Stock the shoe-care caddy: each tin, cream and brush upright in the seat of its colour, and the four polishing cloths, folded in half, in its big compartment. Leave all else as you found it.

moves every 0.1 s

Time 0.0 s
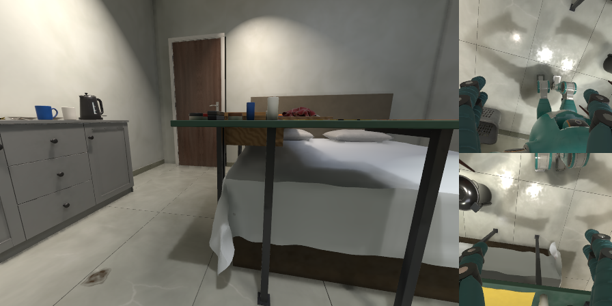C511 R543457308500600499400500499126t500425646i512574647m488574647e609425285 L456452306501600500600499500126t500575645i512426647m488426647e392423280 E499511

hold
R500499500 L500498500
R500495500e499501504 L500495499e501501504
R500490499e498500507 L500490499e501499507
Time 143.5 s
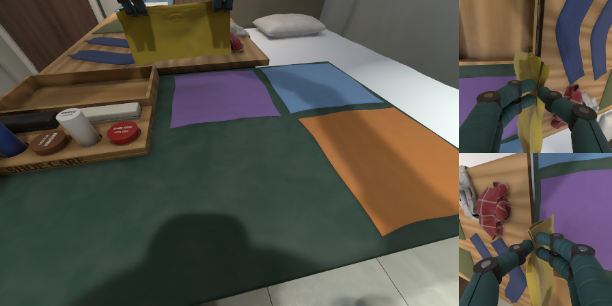C548 R495518376492591541518542411001t500489646i512508646m488507646e558459305 L452519368491590542483457589001t500511646i512492646m488492646e423455278 E488548

B500505500
B500510500
B501515500
B501519500
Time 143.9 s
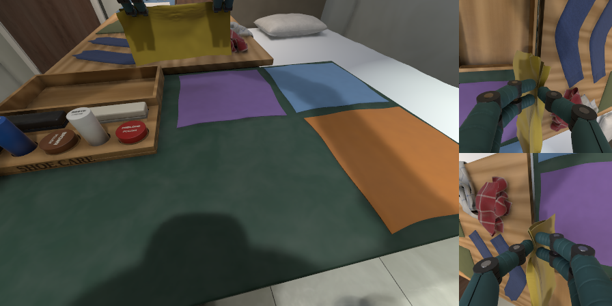C548 R495515374492591541518542411001t500489646i512508646m488507646e559455303 L452515365491590542482457589001t500511646i512492646m488492646e425452275 E488548

B501523499
B500527499
B500531499
B501533500
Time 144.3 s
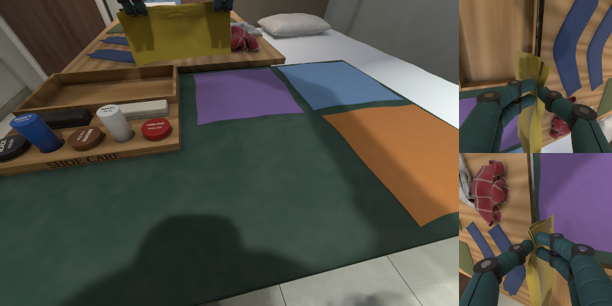C547 R494514375492591541518542411001t500489646i512508646m488507646e558455305 L450514367491590542482457589001t500511646i512492646m488492646e424451277 E488548

B501535500
B501537500
B501538499
B501538499
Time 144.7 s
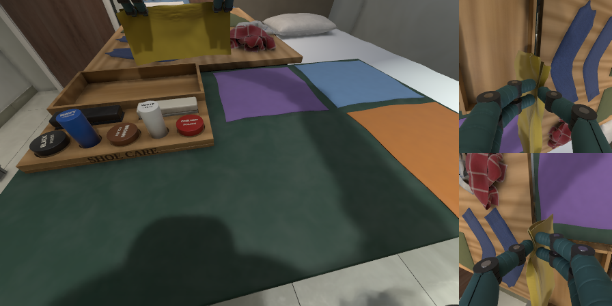C548 R497518372492591541519542411001t500489646i512508646m488507646e560458301 L454518363491590542482457589001t500511646i512492646m488492646e426454272 E488548

B501537499
B501536499
B501535499
B501533500
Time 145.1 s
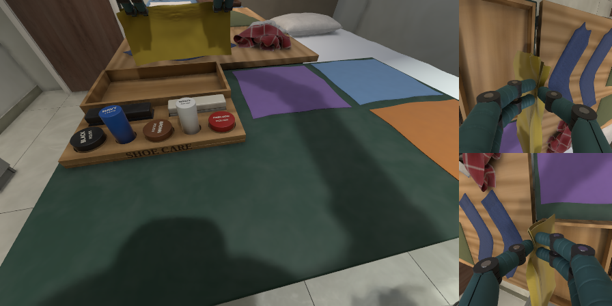C549 R497516374492591541518542411001t500489646i512508646m488507646e560456303 L454516366491590542482457589001t500511646i512492646m488492646e426453275 E488548

B501530500
B501527500
B501523499
B501519499
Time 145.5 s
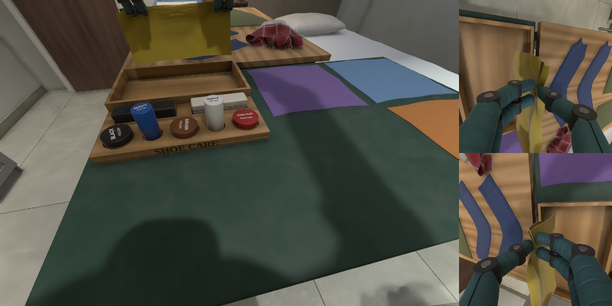C549 R495516371492591541518542411001t500489646i512508646m488507646e560457300 L452517362492590542482457589001t500511646i512492646m488492646e425453272 E488548

B500515500
B500510500
B500505500
hold
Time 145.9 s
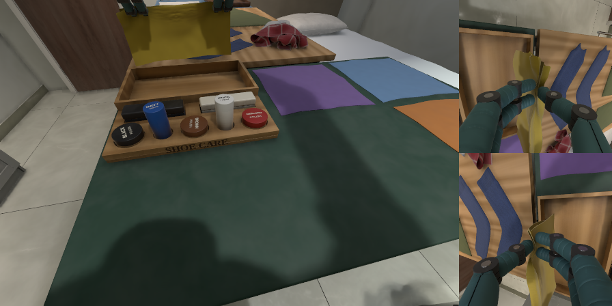C548 R491513375492591541519542411001t500489646i512508646m488507646e555454305 L448514367491590542482457589001t500511646i512492646m488492646e420450277 E488548

hold
hold
hold
hold
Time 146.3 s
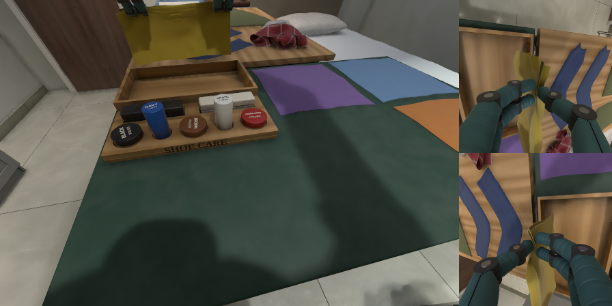C548 R491513375492591541519542411001t500489646i512508646m488507646e554454305 L448514367491590542482457589001t500511646i512492646m488492646e420450276 E488548

hold
hold
hold
hold
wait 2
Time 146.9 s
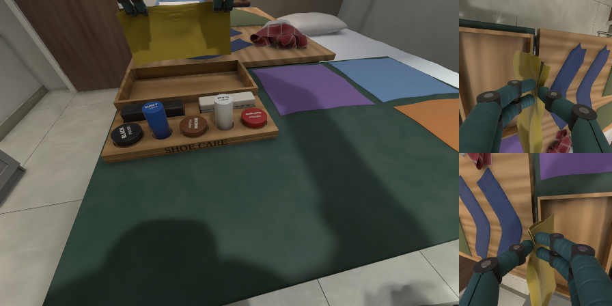C548 R491513375492591541519542411001t500489646i512508646m488507646e554454305 L448514367491590542482457589001t500511646i512492646m488492646e420450276 E488548

R500503502 L500503503
R499507505 L499507505
R498512508 L498511508
R497514510 L498513511500499500500
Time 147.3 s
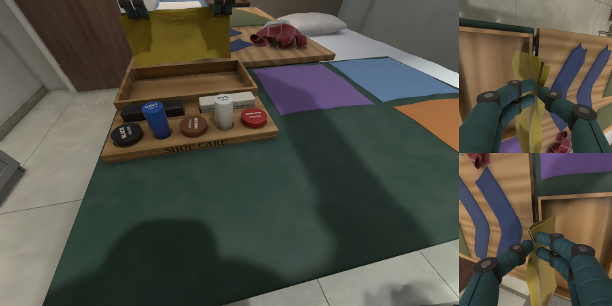C548 R491516377492591541519542411001t500489646i512508646m488507646e552456305 L447516369491590542482457589001t500511646i512492646m488492646e422452277 E488548

R497516512500499500500 L498516513
R498517512 L498517513
R498517509 L498517510500500500500
R499517504 L499517505
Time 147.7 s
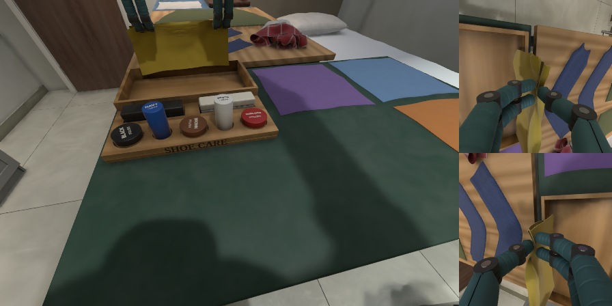C548 R490522381491591541519542411001t500489646i512508646m488507646e546461304 L446522374491591541481458589001t500511646i512492646m488492646e430459279 E488548

R500515499500500500500 L500516499
R501514495 L501515495499500500500
R502513491498500500500 L502513491498500500500
R503512489497500500500 L503511489498500499500
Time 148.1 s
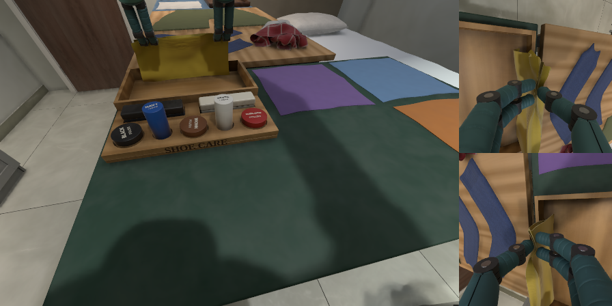C548 R490530380491591540519541411001t500489646i512508646m488507646e547464304 L447530372491591540481459589001t500511646i512492646m488492646e430462279 E488548

R503510487497500499500 L502510487497500499500
R503511486497500499500 L502511486497500499500
R503511486497500499500 L503511486496500499500
R503511487496500499500 L503511487496500499500
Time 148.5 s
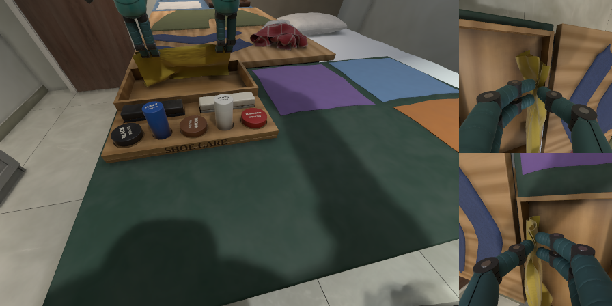C548 R491534374492593536520537409001t500489646i512508646m488507646e551466304 L448534367492593536480463591001t500511646i512492646m488492646e425463278 E488548

R502511488495500499500 L503511487495500499500
R503512488495500499500 L502512487495500499500
R503512487495500499500 L502512488495500499500
R503512487496500499500 L503512488496500499500
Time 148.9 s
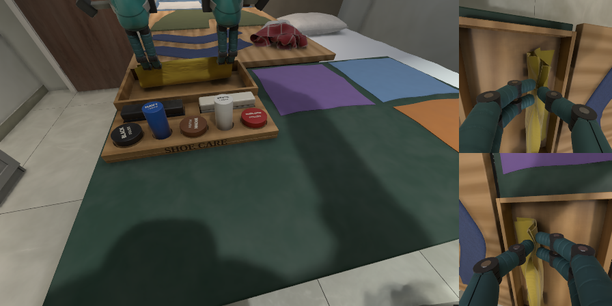C548 R492539369494595529520530407001t500489646i512508646m488507646e552468304 L449539361494595529480470593001t500511646i512492646m488492646e424464278 E488548

R503511487496500499500e503501500 L503512487496500499500
R503512487495500499500 L502512487495500500500
R502511488495500499500 L503511488495500499500
R502513488495500499500 L503512488496500499500
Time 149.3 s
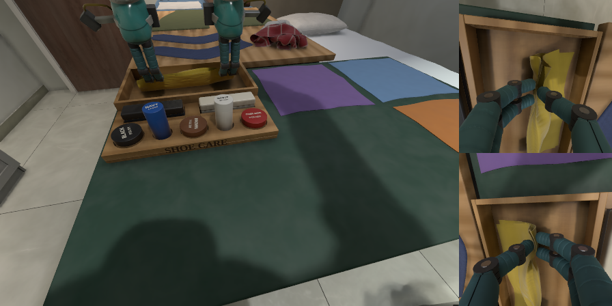C548 R494545363495597523521523405001t500489646i512508646m488507646e553469304 L450545355495597523479476595001t500511646i512492646m488492646e423466277 E488548

R502511488496500499500 L502511488496500499500
R502510489496500499500 L502510489496500499500
R503508491 L502508491497500499500
R502506494498500500500 L502506493498500500500
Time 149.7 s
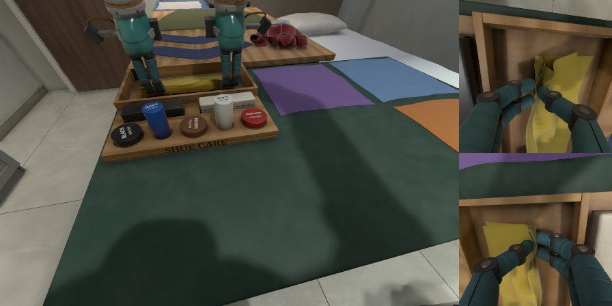C548 R494549359496598518521518404001t500489646i512508646m488507646e554471304 L451549351496598519479481596001t500511646i512492646m488492646e422468277 E488548

R501503497
L500501499499500500500
L500500500
hold
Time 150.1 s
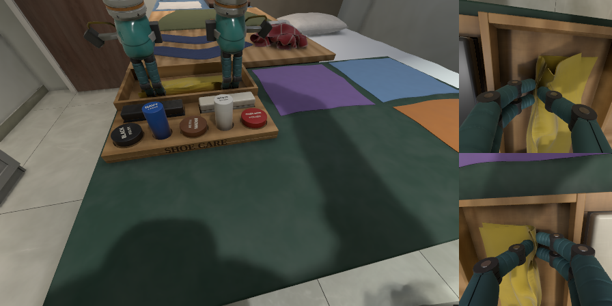C548 R495550357496598517521517404001t500489646i512508646m488507646e554472304 L452550350496599517479483596001t500511646i512492646m488492646e422469277 E488548

hold
hold
Rt500492500i500510501m500511501 Lt500508499i500490500m500490500
Rt500486499i500517500m500517500 Lt500514498i500483500m500483500
Ri500515500m500515500 Lt500513499i500485500m500485500
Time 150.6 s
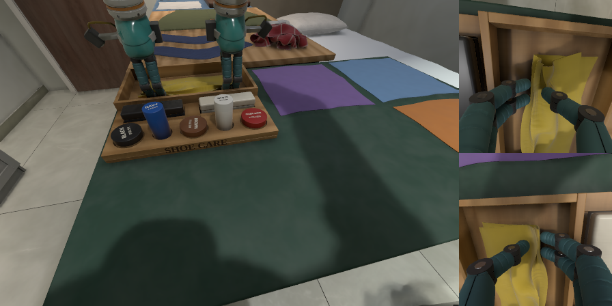C548 R495549358496598517521518404018t500481645i512516646m488516646e554472304 L452550350496599517479483596020t500519645i512482646m488482646e422469277 E488548

Rt500494500i500508500m500508500 Lt500506500i500493500m500493500
Ri500505501m500505501
Ri500505501m500505501 Lm500500501
Rt500501500i500506502 Li500499501
R501500497m500506501 L500499499
R501499496i500506502 L500498498
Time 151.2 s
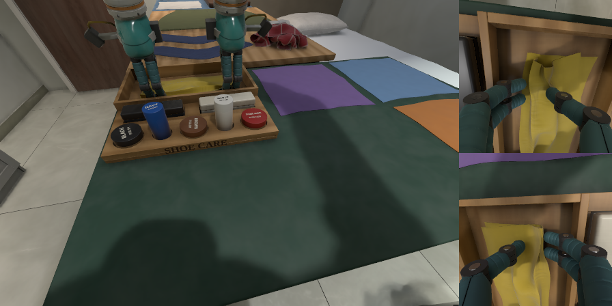C548 R495549358496598517521517404024t500477646i512519646m488519646e554472303 L452550350496599516479483596026t500522645i512480646m488479647e422469276 E488548

Ri500506501m500507501
R500499496i500506501m500507502 L500497499
R500498496 L501497498
R501497495499500500500 L501496497500500500500
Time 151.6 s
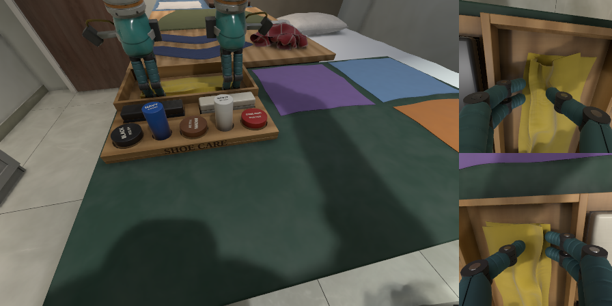C548 R495548357496598517521518404026t500478646i512521647m488521647e555471304 L452549349496599517479483596026t500522645i512479647m488479647e421468276 E488548

R501497493 L501496496499500500500
R501497492498500499500 L501495495
R502497492 L501495494499500500500m500499500
R502498493498500500500 L501495495498500499500i500498500
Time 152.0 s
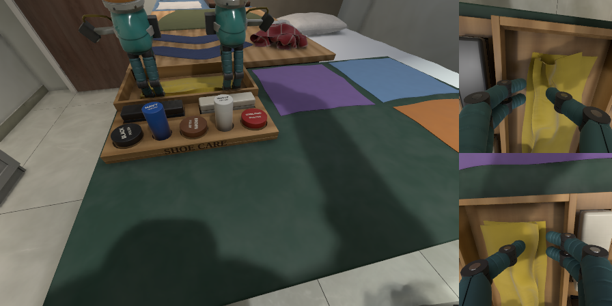C548 R495547355497599515521515403027t500478646i512522647m488522647e556470304 L452547347496599515479484596026t500522645i512479647m488479647e420466276 E488548

R502497494 L501495496
R501495495499500500500 L501493497499500500500
R500492495499500499500 L501490497499500500500i500501500
R501487496498500499500m500503500 L501486497498500500500i500501500
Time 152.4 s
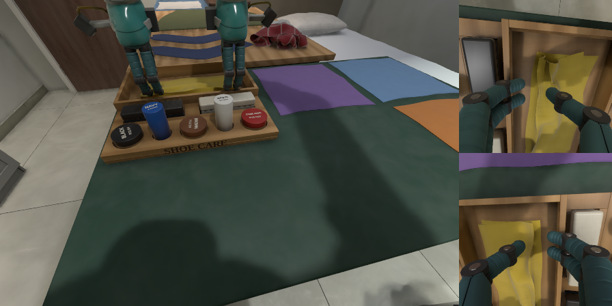C548 R496544353497599513521513403029t500478646i512524647m488524647e557468304 L453544346497599513479486597027t500522645i512478647m488479647e419465276 E488548

R501482497498500500500i500499500m500500499 L500483497498500499500
R501480498498500500500i500497499m500497499 L500480497498500499500
R501480497497500499500i500496499m500496499 L501480496497500500500
R500482497m500497500e500487501 L501483497
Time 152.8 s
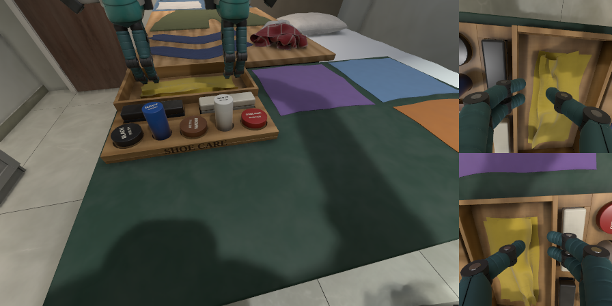C548 R496536352498600510521510403028t500478646i512523647m488523647e558464305 L453536344498599510479490597026t500522645i512479647m488479647e417460276 E488548

R500486498499500500500 L500487499499500500500
R501492499499500500500 L500492499499500499500
hold
R500500500
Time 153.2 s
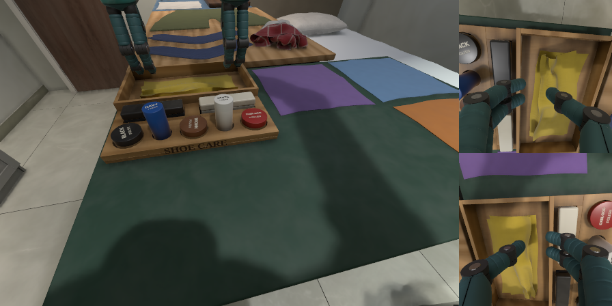C548 R496532351498600509521509403026t500478646i512521647m488521647e559461305 L453532344498600509479491597026t500522645i512479647m488479647e417458276 E488548

hold
hold
R500498500 L500498500
R500497500e503500504 L500497500e496498503
Re506502508 Le491500505
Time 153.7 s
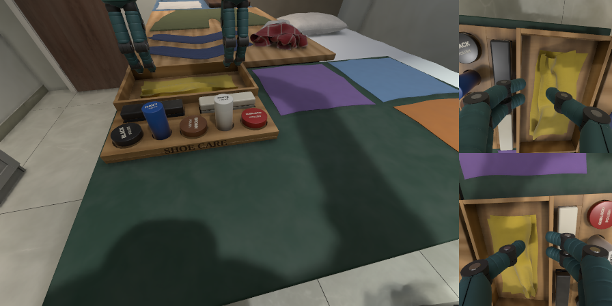C548 R496531351498600509521509403026t500478646i512521647m488521647e559461305 L453531344498600509479491597026t500522645i512479647m488479647e416457276 E488548

R500501500e508506512 Le486504508
Re510506514 L499496501e484504509
Re510509514 Le484506509
Re510511514 L499497500e485509509
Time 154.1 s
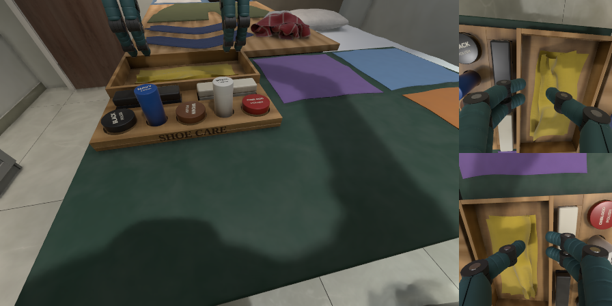C548 R499527351498600508523508403026t500478646i512521647m488521647e566460311 L456527342498600508477491597026t500522645i512479647m488479647e414455278 E488548

Re508513512 L500498500e487511508
R500498500e506514511 Le489512507
R500498501e505512509 L500498500e492511506
R500501500e503512507 Le494511505
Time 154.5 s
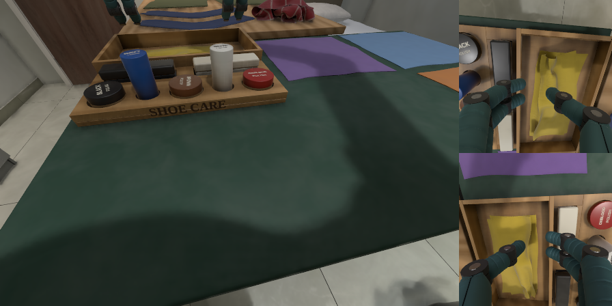C548 R501514350498600508521509403026t500478646i512521647m488521647e570453314 L458514343499600509479491597026t500522645i512479647m488479647e410447282 E488548

Re502510505 L500500500e496509504
R500501500e501508504 Le498507503
Re501506502 L500502500
hold
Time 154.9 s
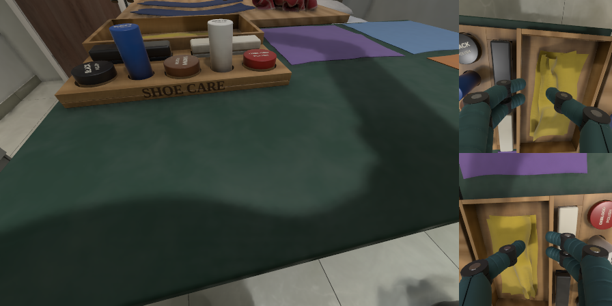C548 R500505352498600508519509402026t500478646i512521647m488521647e569448316 L457505345499600509480491598026t500522645i512479647m488479647e406442286 E488548

hold
hold
hold
hold
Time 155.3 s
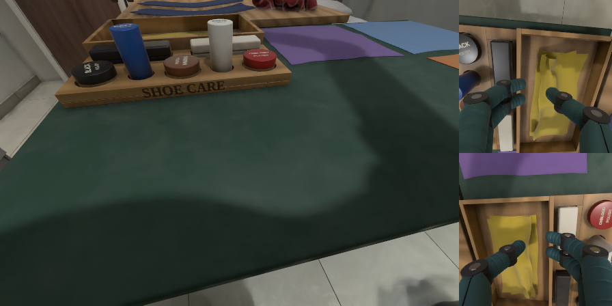C548 R500505352498600508519509402026t500478646i512521647m488521647e569448316 L457505345499600509480491598026t500522645i512479647m488479647e406442286 E488548

L498505503499500500500t500505500i500495500m500495500
L495509506498500500500t500510500i500490500m500490500
L492514510497500500500t500509500
L490517514497500500500
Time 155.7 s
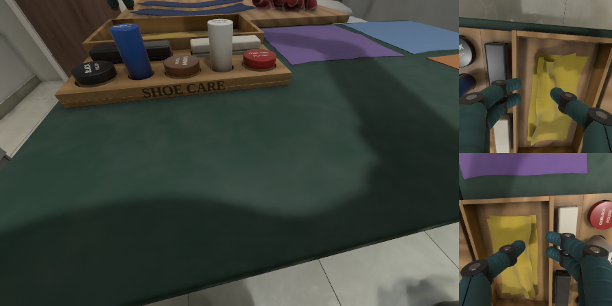C548 R500505352498600508519509402026t500478646i512521647m488521647e569448316 L455509347499600506480494598041t500530645i512472647m488471647e408444287 E488548

L488520516496500499500
L488521516496500499500
L490518514497500499500
L493515510
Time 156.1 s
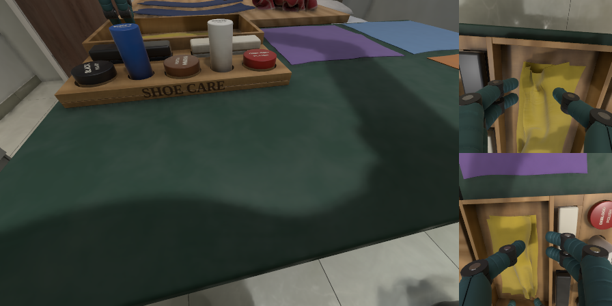C548 R500505352498600508519509402026t500478646i512521647m488521647e569448316 L450516353499600501480499598046t500532645i512469647m488469647e413450289 E488548

L496512505499500500500
L498511502
L500511501
L500510500
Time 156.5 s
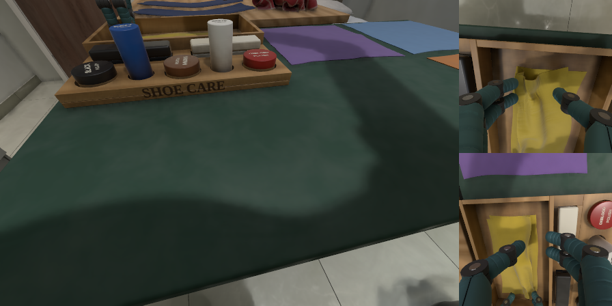C548 R500505352498600508519509402026t500478646i512521647m488521647e569448316 L449522355500600500480500598046t500532645i512469647m488469647e414453290 E488548

L500508500
L500506500
L500505500
L500504500
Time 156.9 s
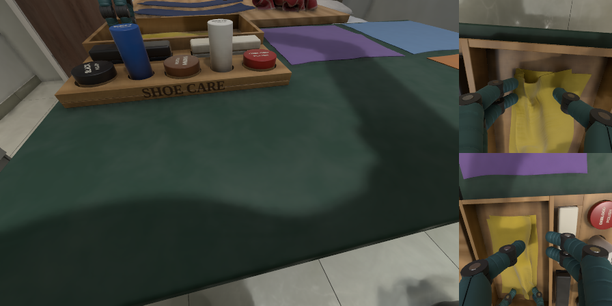C548 R500506352498600508519509402026t500478646i512521647m488521647e569448316 L449524355500600500480500598046t500532645i512469647m488469647e415454290 E488548

L500504500
L500504500
L500503500
hold
hold
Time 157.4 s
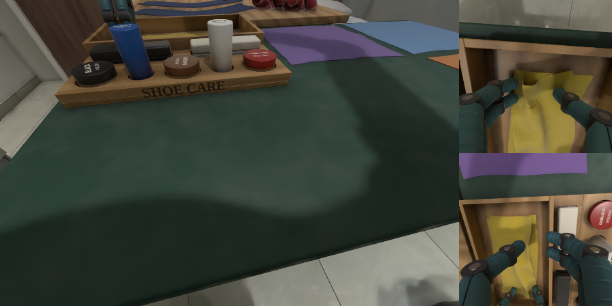C548 R500506352498600508519509402026t500478646i512521647m488521647e569448316 L449526355500600500480500598046t500532645i512469647m488469647e415455290 E488548

L500502500
hold
L500503500m500501499
R500500500 L500504500
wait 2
Li500499500
hold
Lt500510500
Lt500522500
hold
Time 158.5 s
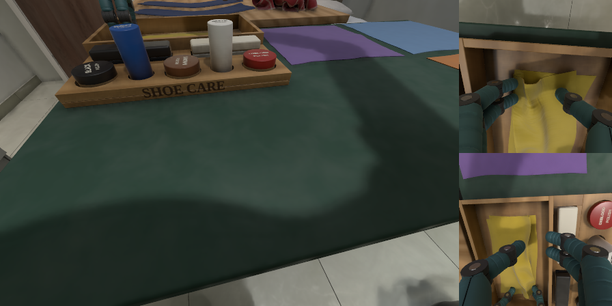C548 R500506352498600508519509402026t500478646i512521647m488521647e569448316 L449526355500600500480500598052t500539645i512469646m488469646e415455290 E488548

Lt500516500
Lt500511500
Lt500508500
hold
